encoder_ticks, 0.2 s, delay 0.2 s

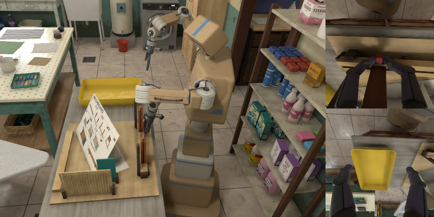R joints 136 40 -124 107 -69 23 50, 422 -299 298, 19 6 -98, -26 97 1, 126, tips 0 -74 146, 0 74 147. L joints 93 10 -119 113 -64 -22 119, 345 136 59, 23 -1 -97, -31 95 -8, 15, tips 0 15 145, 0 -16 147. Torso joints 589. Base. Camera 111 1342 1173, 9 -79 -61, -99 -14 4
3592,2501,632,3269,1267,2305,2611,126,0,-74,146,0,74,147,3110,2167,691,3337,1315,1801,3405,15,0,15,145,0,-16,147,589,0,0,2048

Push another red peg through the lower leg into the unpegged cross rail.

3592,2501,632,3269,1267,2305,2612,126,0,-74,146,0,74,147,3110,2164,693,3343,1311,1800,3414,28,0,21,146,0,-23,146,589,0,0,2048
